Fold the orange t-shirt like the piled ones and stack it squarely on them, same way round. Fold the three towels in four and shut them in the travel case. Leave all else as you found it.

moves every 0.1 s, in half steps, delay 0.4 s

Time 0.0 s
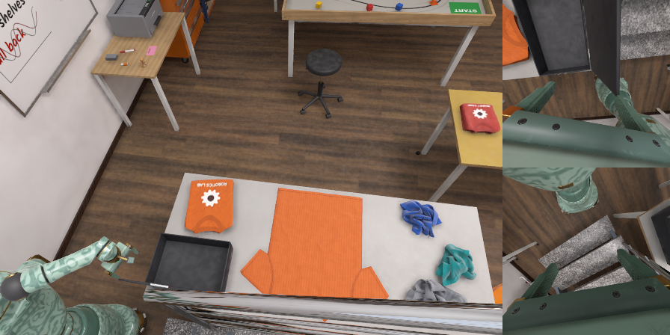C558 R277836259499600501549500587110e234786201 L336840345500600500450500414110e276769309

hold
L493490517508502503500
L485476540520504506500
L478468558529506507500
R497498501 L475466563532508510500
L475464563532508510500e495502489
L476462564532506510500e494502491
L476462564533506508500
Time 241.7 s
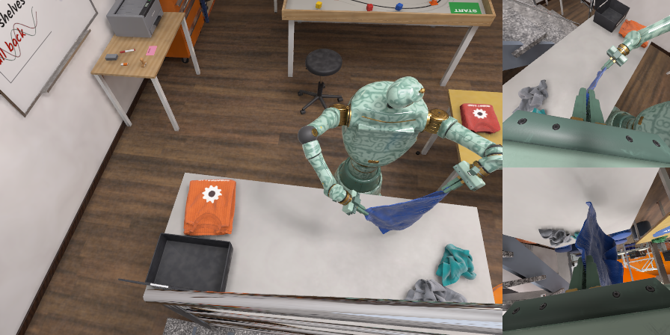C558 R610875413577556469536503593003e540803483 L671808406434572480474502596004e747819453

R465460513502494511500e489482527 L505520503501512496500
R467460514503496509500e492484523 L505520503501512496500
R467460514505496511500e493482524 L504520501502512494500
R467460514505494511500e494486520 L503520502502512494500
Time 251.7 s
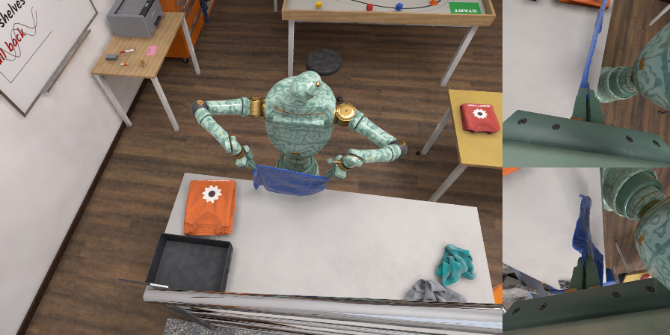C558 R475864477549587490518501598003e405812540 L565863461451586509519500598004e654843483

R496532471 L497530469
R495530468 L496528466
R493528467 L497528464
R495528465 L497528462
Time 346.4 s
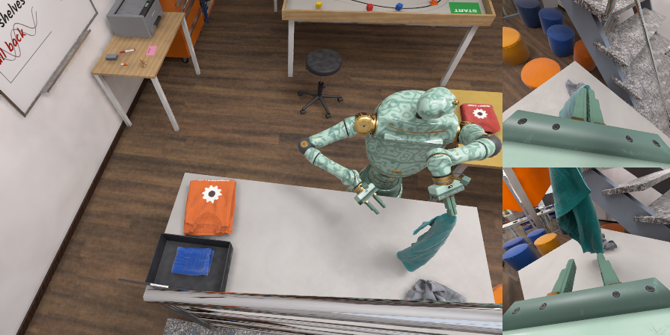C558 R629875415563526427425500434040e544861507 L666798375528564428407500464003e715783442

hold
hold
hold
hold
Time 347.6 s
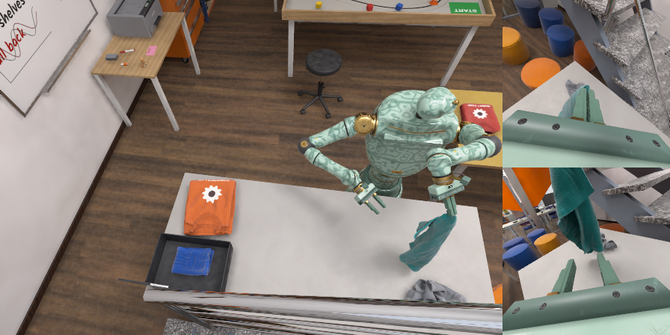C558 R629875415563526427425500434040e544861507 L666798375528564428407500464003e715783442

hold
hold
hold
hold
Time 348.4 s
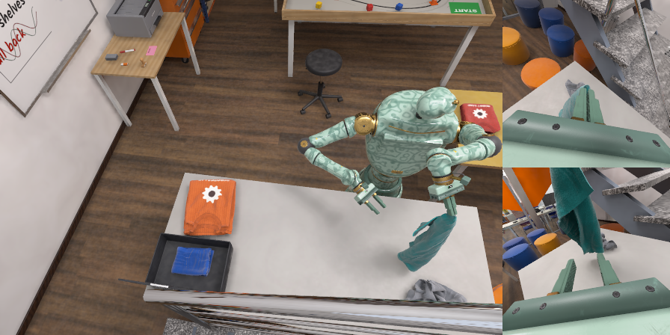C558 R629875415563526427425500434040e544861507 L666798375528564428407500464003e715783442

hold
hold
hold
hold
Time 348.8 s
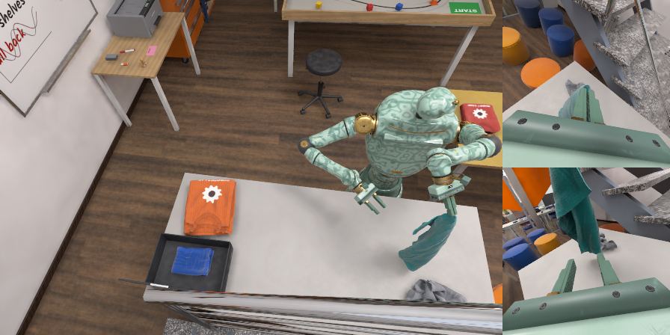C558 R629875415563526427425500434040e544861507 L666798375528564428407500464003e715783442

hold
hold
hold
hold
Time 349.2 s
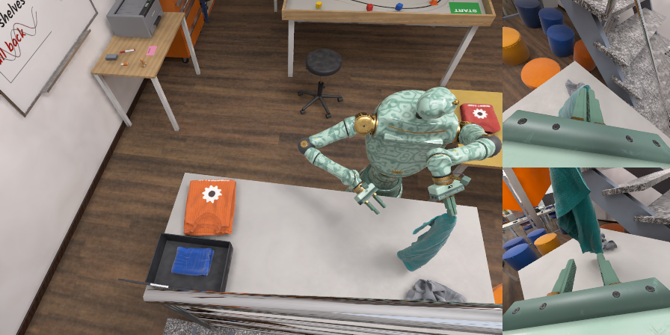C558 R629875415563526427425500434040e544861507 L666798375528564428407500464003e715783442

hold
hold
hold
hold
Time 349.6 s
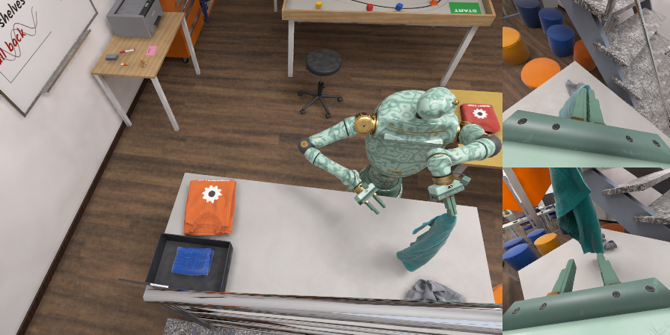C558 R629875415563526427425500434040e544861507 L666798375528564428407500464003e715783442

hold
hold
hold
hold
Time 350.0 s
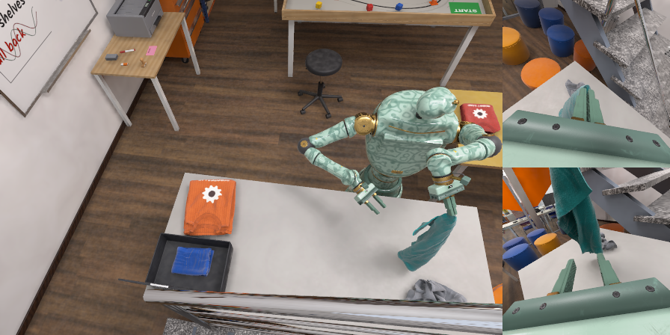C558 R629875415563526427425500434040e544861507 L666798375528564428407500464003e715783442

hold
hold
hold
hold
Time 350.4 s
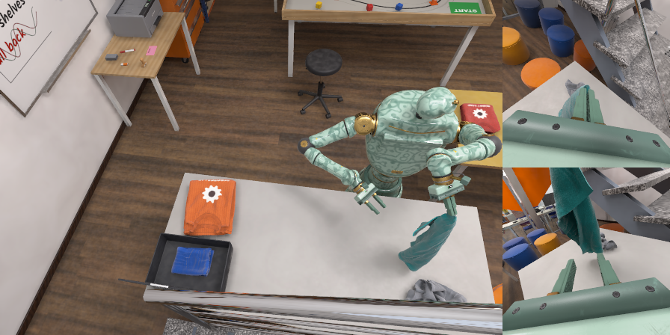C558 R629875415563526427425500434040e544861507 L666798375528564428407500464003e715783442

hold
hold
hold
hold
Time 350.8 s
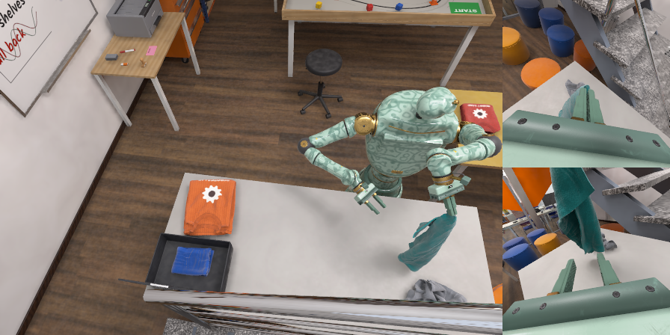C558 R629875415563526427425500434040e544861507 L666798375528564428407500464003e715783442

hold
hold
hold
hold
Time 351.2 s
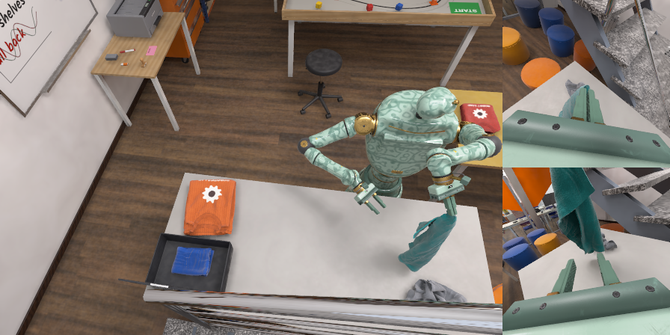C558 R629875415563526427425500434040e544861507 L666798375528564428407500464003e715783442

hold
hold
hold
hold
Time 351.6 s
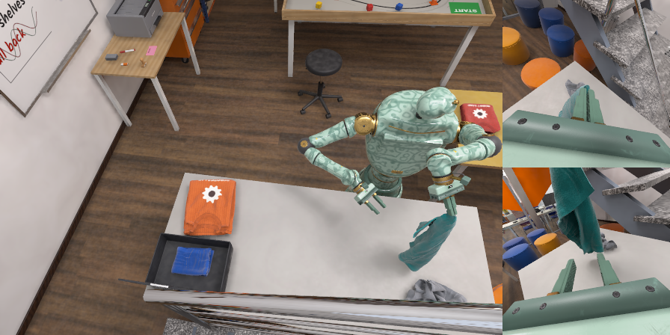C558 R629875415563526427425500434040e544861507 L666798375528564428407500464003e715783442

hold
hold
hold
hold
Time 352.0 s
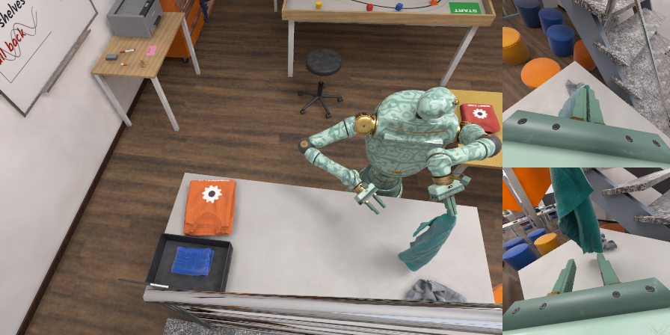C558 R629875415563526427425500434040e544861507 L666798375528564428407500464003e715783442

hold
hold
hold
hold
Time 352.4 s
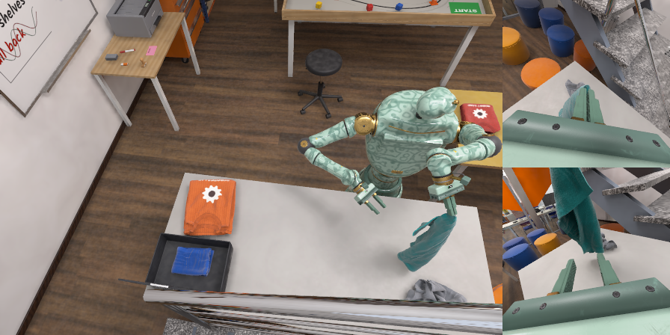C558 R629875415563526427425500434040e544861507 L666798375528564428407500464003e715783442

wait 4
R509520489500498500510
R519542479498496499500
R523552472498496499500
R523552472498496499500
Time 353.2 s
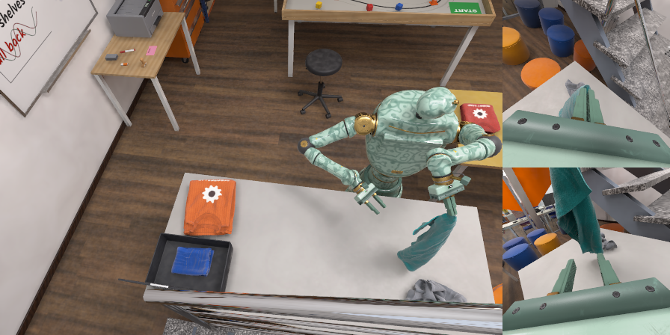C558 R629875415563526427425500434040e544861507 L666798375528564428407500464003e715783442

R523550472497496498500
R524552475497496498500
R524552475498496499500
R522550474498496499500
